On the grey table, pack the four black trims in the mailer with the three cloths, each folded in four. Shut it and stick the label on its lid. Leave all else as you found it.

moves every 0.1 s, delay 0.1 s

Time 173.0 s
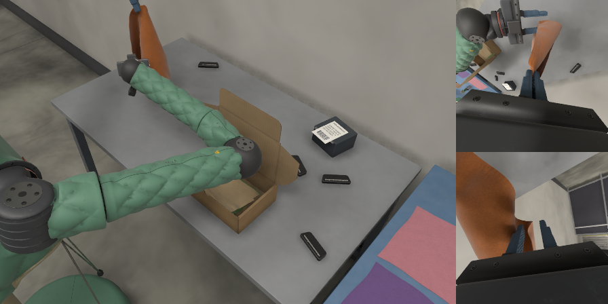C546 R412708572479543588403499477032e509695432 L424656574531594484502516599003e286637583

hold
hold
hold
hold
hold
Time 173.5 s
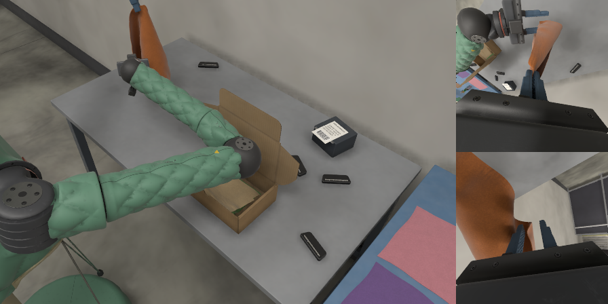C546 R411708572479542588403499477032e509695433 L424656574531594484502516599003e286637583

hold
R500498498500500500469
hold
hold
hold
hold
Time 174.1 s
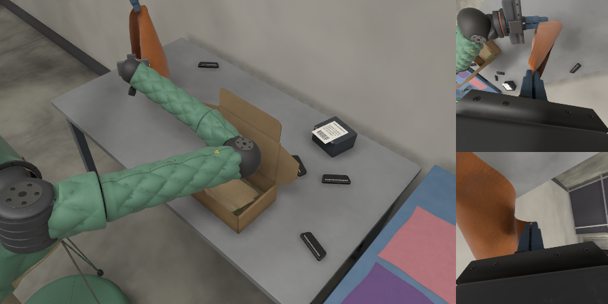C546 R411708572479543588403499477002e509695433 L424656574531594484502516599003e286637583

hold
hold
R501498493498500499500 L501499497499497501500
R503498486496500499500 L503499497499494503500
R505497479494501499500 L505499496498491504500
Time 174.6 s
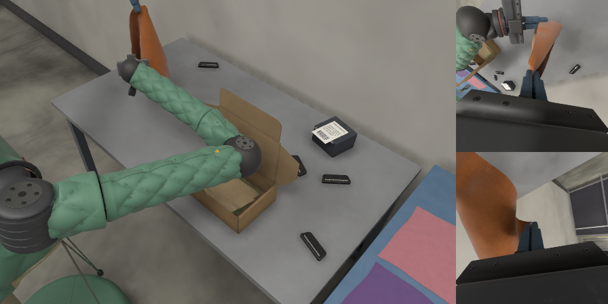C546 R412708571479544587403500477002e509694432 L425656574530594484499517599003e286637583

R507496474493502499500e508481489 L506499495497489505500
R508495473492502499500e508476489 L506500495497489505500
R508496474491501499500 L506501495497488505500e516494499
R507495475491501499500 L506501496497488506500
R508493475491502499500 L506500495497488506500
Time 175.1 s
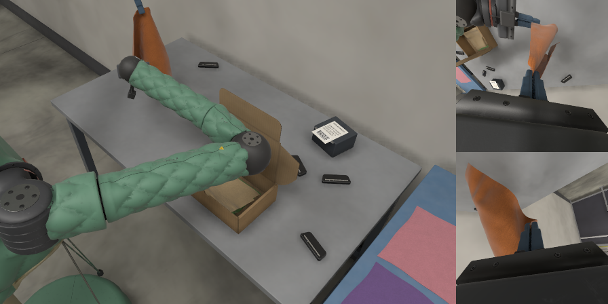C546 R416706556483558580402498480002e515680424 L428657572523596485474521594003e293633582

R508494475491502499500 L506502495496488505500
R509492475491501499500 L506501495496488505500
R509491475491501499500 L506502495497488505500
R509490476492502499500 L506502495497489505500
R509489477492502499500e503482489 L506502496497488505500e517495499
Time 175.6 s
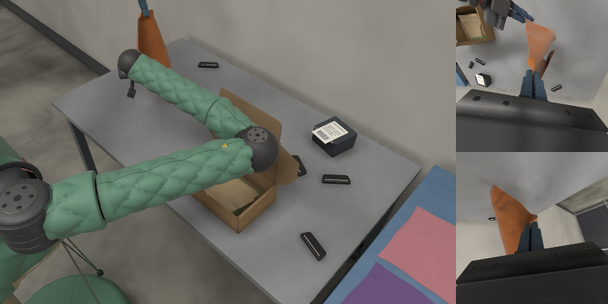C546 R421702543486571570401497484002e518670417 L432659570517597482451524584003e298631582

R509490477491502499500 L506502496497488506500
R509489478491502499500 L506502495497489505500
R510488479492502499500 L506502495497488505500
R510488480492501499500 L506502495497488505500
R510488480491501499500 L507503495497488505500
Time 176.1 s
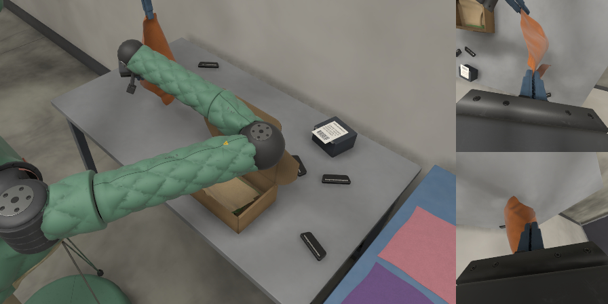C546 R427697532490581558401497487002e519660410 L435661569512597480431523569003e304628581

R510487481491502499500 L506503495497488505500
R511486482491502499500e500485493 L506503496496488506500e517497498
R511485483491502498500 L506503495496488506500
R511485484492502499500 L506503495497488505500
R511485484492502499500 L506504495497488505500
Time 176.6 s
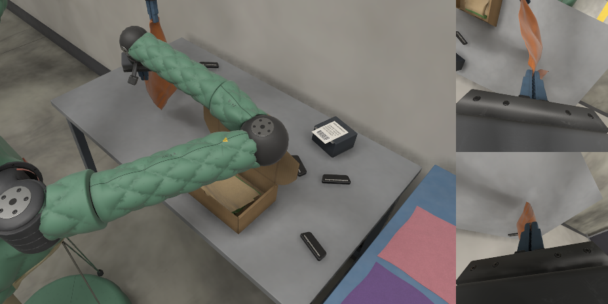C546 R433690523494590544400497491002e519651405 L439664567507597475415519549003e309626580

R511485485492502499500 L506504496497489505500
R511484486492502499500 L506504496497489505500
R511484487491502499500 L506504495497488505500
R510484488491502498500 L506504495497488506500
R510484489492501498500 L506504495497488505500e517499498
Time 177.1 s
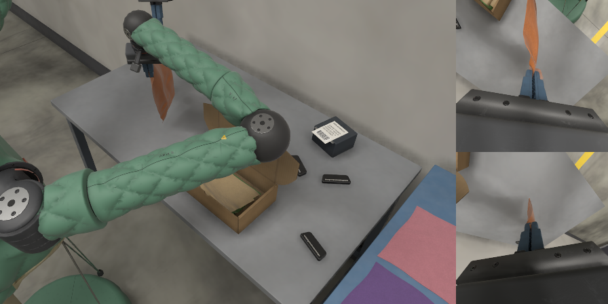C546 R439682516497596529400498495002e518644403 L442667566503595470405511528003e314625580

R511484490492501499500 L506504495497488505500
R511483491491502499500 L506503495497488505500
R511483492491502499500e496489504 L506504496496488505500
R511484494492502499500e496490504 L505505496497489505500
R509486495494502499500 L504504496498491504500
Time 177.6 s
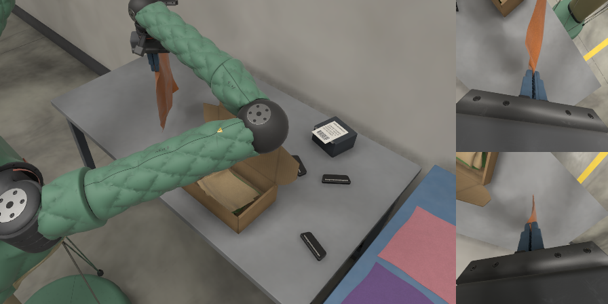C546 R445674512499599513400500498002e516637402 L446670564501593464400503505003e318624579

R507490496495501499500 L504502497498493503500
R503494497
hold
hold
hold
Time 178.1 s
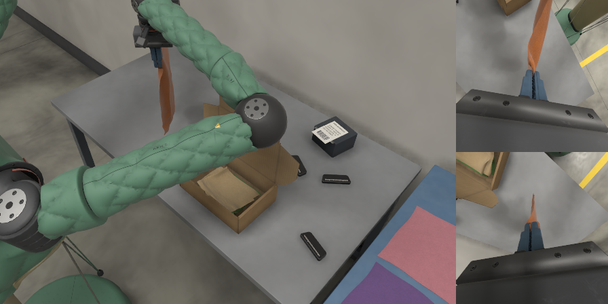C546 R447671512500600509400500498002e516635403 L447671564500593462400500499003e319625579

hold
L500498498
hold
L500499498
L500499498
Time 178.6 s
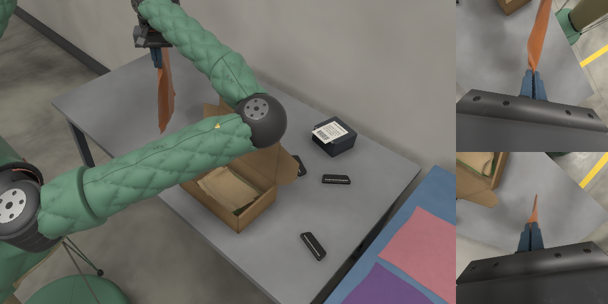C546 R447671512500600509400500498002e516635403 L447671564500593462400500499003e319625579

hold
hold
hold
hold
hold
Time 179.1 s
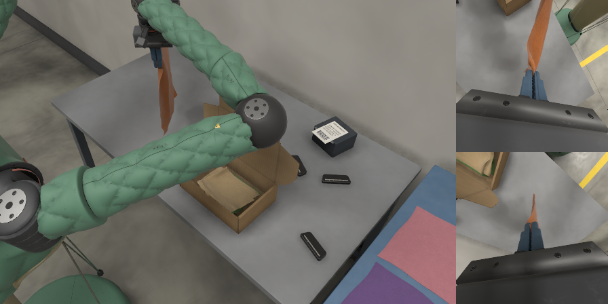C546 R447671512500600509400500498002e516635403 L447671563500593462400500499003e319625579

hold
hold
hold
hold
hold
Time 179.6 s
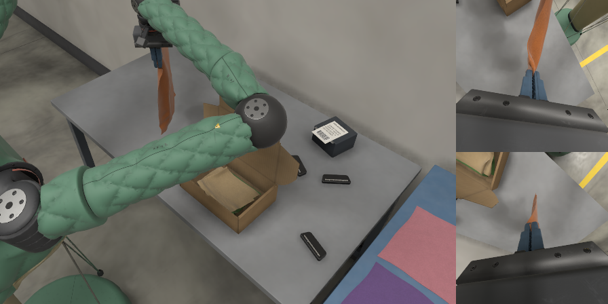C546 R447671512500600509400500498002e516635403 L447671563500593462400500499003e319625579

hold
hold
hold
hold
hold
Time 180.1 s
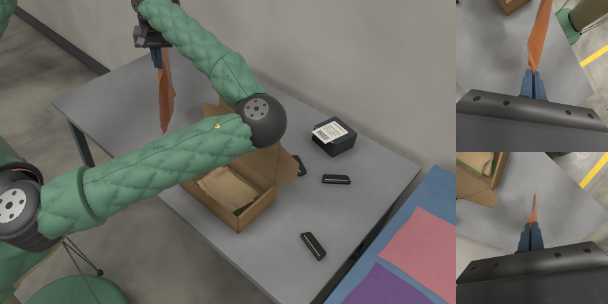C546 R447671512500600509400500498002e516635403 L447671563500593462400500499003e319625579

hold
hold
hold
R495499500 L494498500
R488499502 L488498502
R480498504 L481498505501499500500
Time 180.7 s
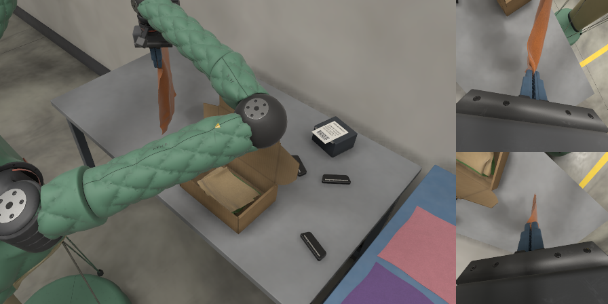C546 R446671512500600509400500498002e515635405 L445671564500593463400500499003e317625579

R475498506500501500500 L476499506e486503503
R474499506 L473499506e485503503
R474500505 L473499506e484505503
R475501504 L474500505501500501500
R475500504 L475500504
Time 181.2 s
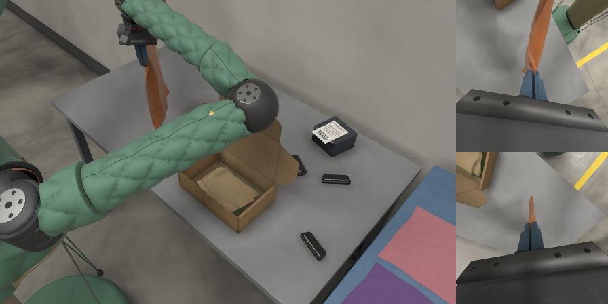C546 R434671515500600509400500499002e512632413 L433672567501593463400500498003e306625580

R475500503 L475500504501501500500
R475501503e491498520 L475500503
R475501503e490497519 L474500503501500500500
R474501502 L474500503
R474501501 L474501503501500501500e482505500
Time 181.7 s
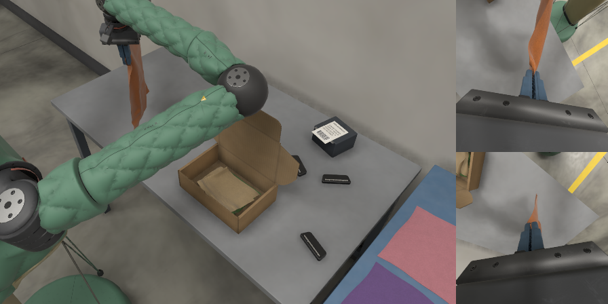C546 R418673518500600509400500499002e505629425 L418673571501594465400500499003e289629581

R475501502 L475501502
R474502501 L475501501
R474503500 L475502501
R475503500 L475503501
R475504500 L475504500
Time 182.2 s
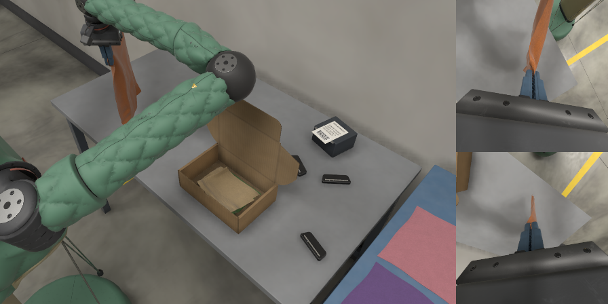C546 R405675520500600509400500499002e500627433 L405674572500594466400500499003e279632580

R475506499 L475505499
R475507499 L475507499e481509498
R477509498 L477509499
R480512498500501501500e491505516 L480512498
R490517498500501502500e498511510 L490516498500500502500
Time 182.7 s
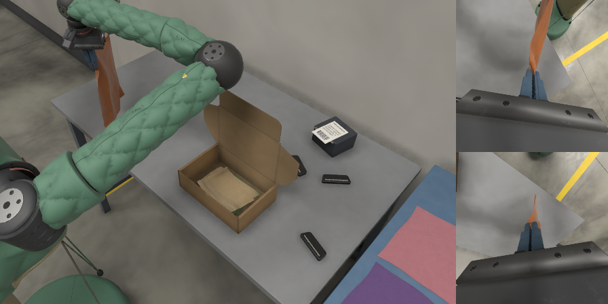C546 R390680520500600509400500499002e493627444 L390679573500594466400500499003e264638578

R501520498500500503500e506519503 L501520499500500503500
R511521498500500504500 L511520499500500503500
R516520499500500504500 L515519498501500504500
R516518498500500503500 L516518498501500503500
R516517498500500502500 L516517498500500502500
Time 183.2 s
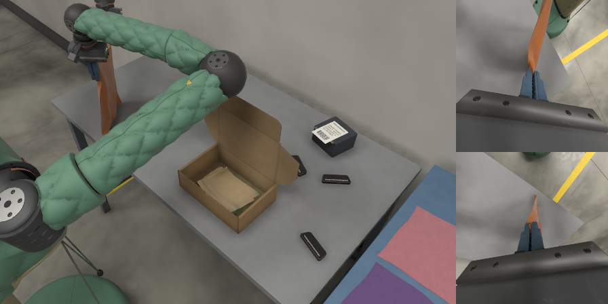C546 R394691520494599508400494499002e499637441 L393691573494594466400494499003e271640581

R517516498501500502500 L517517499500500502500e526499506
R518516498501500502500 L518515499500500502500
R520515498500500502500 L520515498501500502500
R520515499500501503500 L520515498501500502500
R520514499 L520514499500499502500
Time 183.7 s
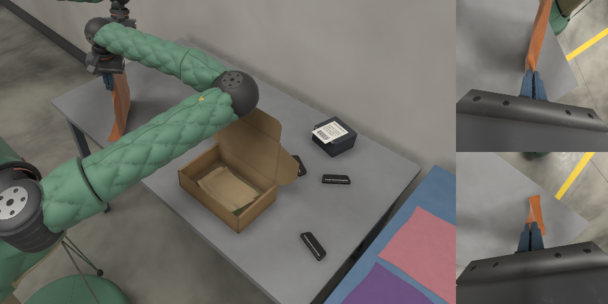C546 R404701520490599509400490499002e507646433 L403701573491594466401490499003e284639583

R520514498500500502500 L520514499500500502500
R520514498500500502500e510516487 L520514499500500502500
R520514499500500502500 L520514498501500502500
R520514499 L520514498
R520515498500500501500 L520514499502500501500e531503502
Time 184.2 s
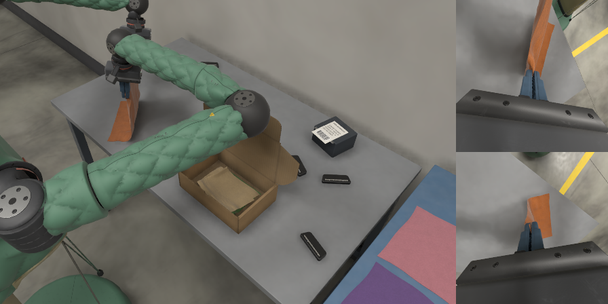C546 R415710520486599508401486500002e512654426 L415710573487593466401486499003e297640585

R520515498 L520514499e532502501
R520515498500500501500 L521514499502500500500
R520514499 L520515499502500501500
R521514499501500501500 L520514499502500501500
R521515499 L520514498502500500500
